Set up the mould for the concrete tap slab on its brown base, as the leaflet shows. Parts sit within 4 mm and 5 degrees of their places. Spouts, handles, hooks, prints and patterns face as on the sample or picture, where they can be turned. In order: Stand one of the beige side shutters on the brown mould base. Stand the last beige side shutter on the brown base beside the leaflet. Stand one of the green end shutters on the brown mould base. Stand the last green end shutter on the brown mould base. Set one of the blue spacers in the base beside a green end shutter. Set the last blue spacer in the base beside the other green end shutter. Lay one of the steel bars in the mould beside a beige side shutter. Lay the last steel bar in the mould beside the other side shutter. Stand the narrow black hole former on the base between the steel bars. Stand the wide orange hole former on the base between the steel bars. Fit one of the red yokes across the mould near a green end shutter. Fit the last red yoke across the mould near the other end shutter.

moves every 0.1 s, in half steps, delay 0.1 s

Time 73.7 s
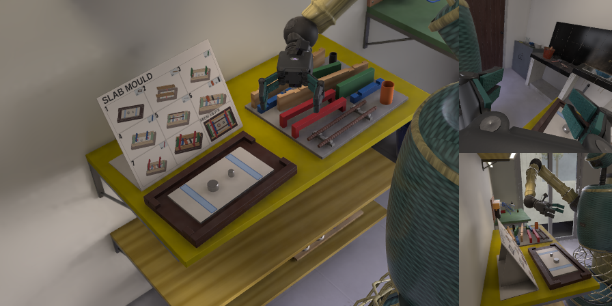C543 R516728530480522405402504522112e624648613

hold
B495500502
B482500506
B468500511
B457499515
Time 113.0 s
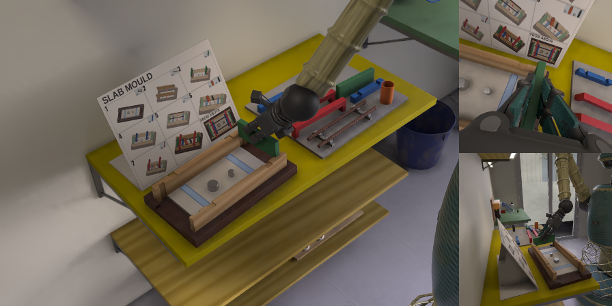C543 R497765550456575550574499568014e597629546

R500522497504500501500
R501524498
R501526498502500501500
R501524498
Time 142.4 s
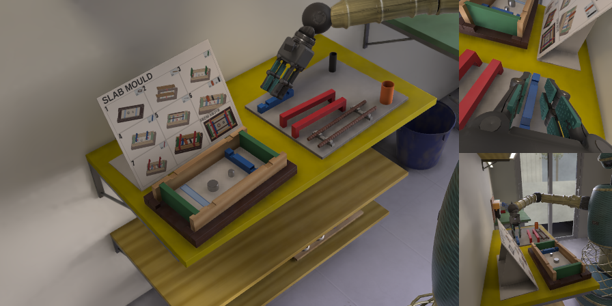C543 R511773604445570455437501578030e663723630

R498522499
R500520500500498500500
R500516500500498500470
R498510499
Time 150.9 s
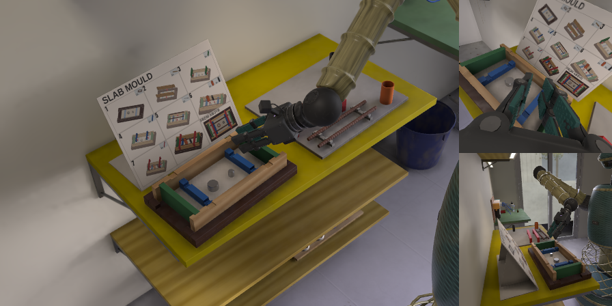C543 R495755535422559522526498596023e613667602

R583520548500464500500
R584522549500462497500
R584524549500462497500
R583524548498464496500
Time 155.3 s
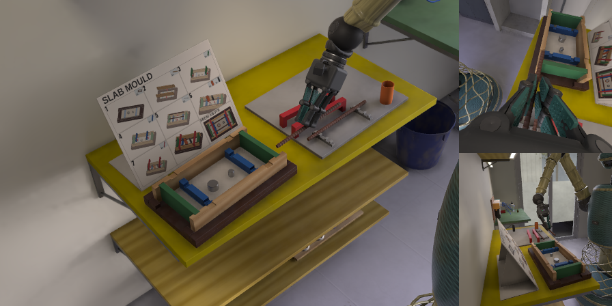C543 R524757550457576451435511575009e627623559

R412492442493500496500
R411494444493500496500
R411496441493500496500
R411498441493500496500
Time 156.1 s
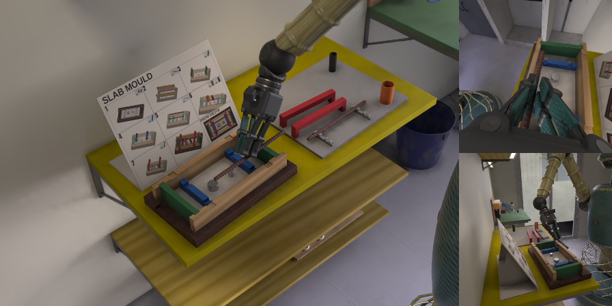C543 R486758524464574443435524572009e592631544

R447526467e447532491
R465530480497500500500
R481524489
R491516498
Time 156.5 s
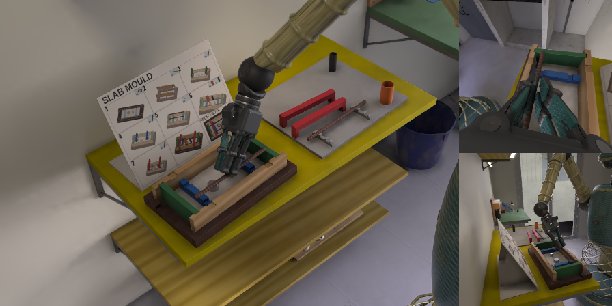C543 R477764518465573441435526571009e583637543

R499508502500502500500
hold
hold
R502516501
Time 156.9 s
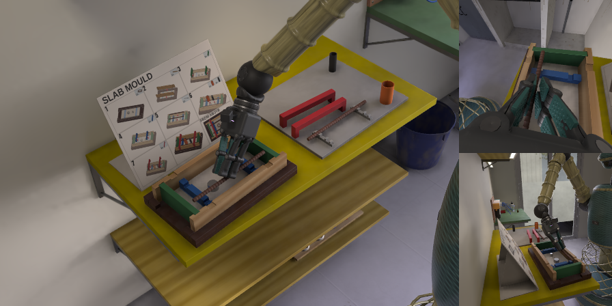C543 R477765518464573442436526572009e582638544

R502532501
R502530501
R502518501
R500510500
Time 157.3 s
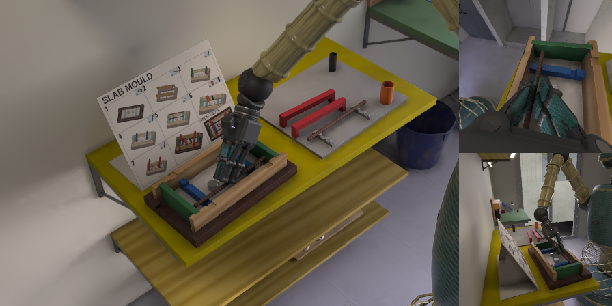C543 R477771518464573441436526572009e580641547

R500508500
R500506500498500499500
R500504500
R500506500
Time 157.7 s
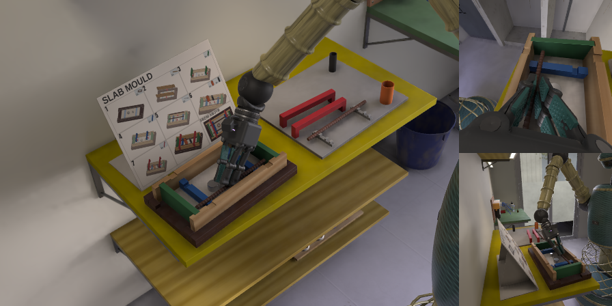C543 R477773518465573441436527572009e579642547

R500506500
hold
hold
R501502498500500500510
R501502498500500500508
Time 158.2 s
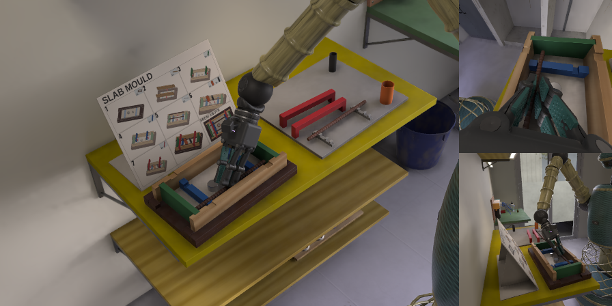C543 R477774518465573441436527572010e579643548

R500502500
hold
hold
hold
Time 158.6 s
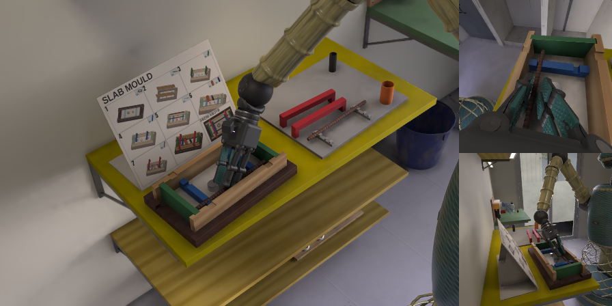C543 R477774518465573441436527572018e579643548

hold
hold
R499484502
R496466505
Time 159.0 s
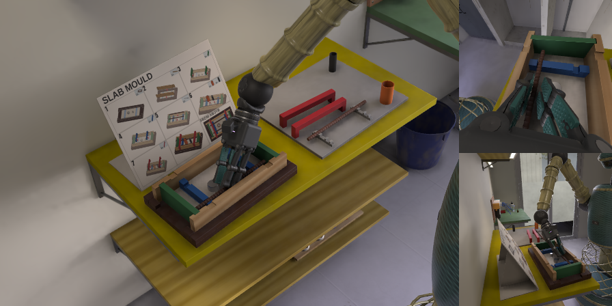C543 R477774518465573441436527572018e579642548

R500450506502500501500
R511444509
R534452525506500505500
R557466541511502509500
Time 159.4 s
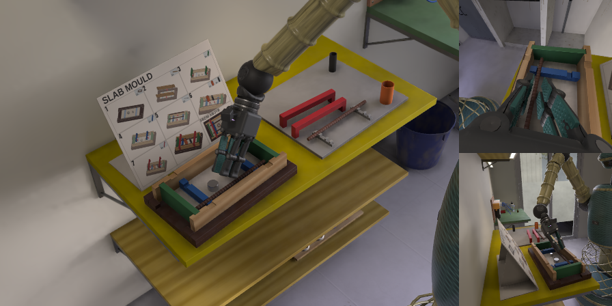C543 R479763520464573442436526572018e587635545

R575480554512502510500
R584490562514500512505
R584496565514500512500e585476539
R585498566514500512500e586480541
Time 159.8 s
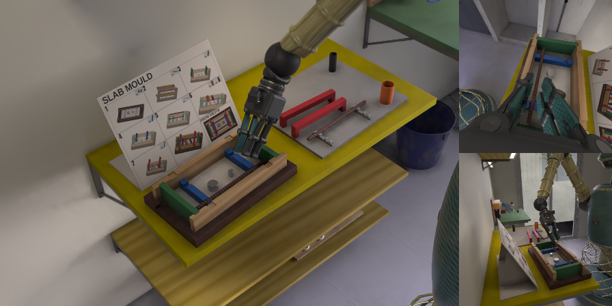C543 R495759533456574450435513575023e606628554

R587502565514500512500
R587504565514500512500
R585506566514500512500
R585506566515500513500
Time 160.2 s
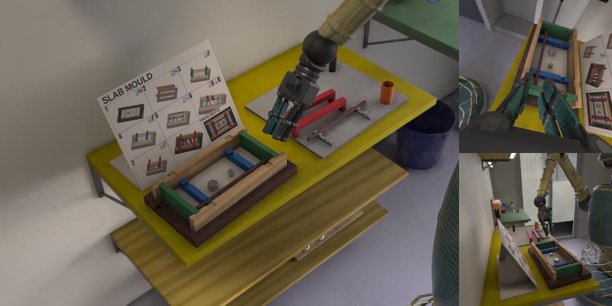C543 R515759548449574457435498576023e627627566

R585508566516500512500
R585510566515502510500
R584514565515500510500
R584518565514500512500
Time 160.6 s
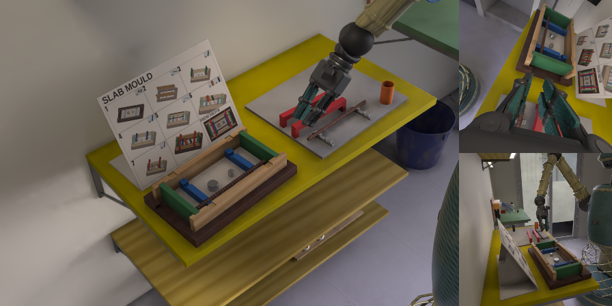C543 R534761563441573466436484575023e651630578

R578522560514502512500
R568526553513502509500
R552530540510500506500
R536532529507500504500
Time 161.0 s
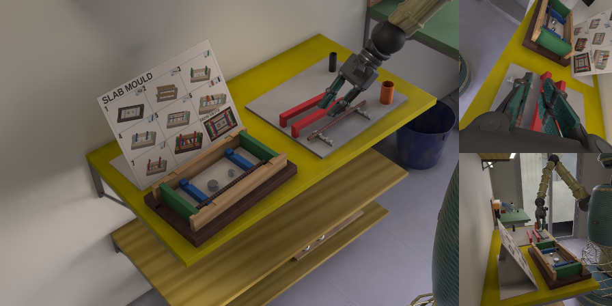C543 R550766575435571473438471573023e673640588

R520526517
R508518507
R500508500
hold
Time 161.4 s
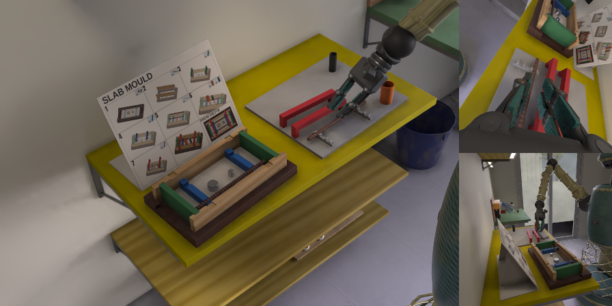C543 R554771578434571474439469572023e676644592

R500500500
hold
hold
R497502500
R497506500
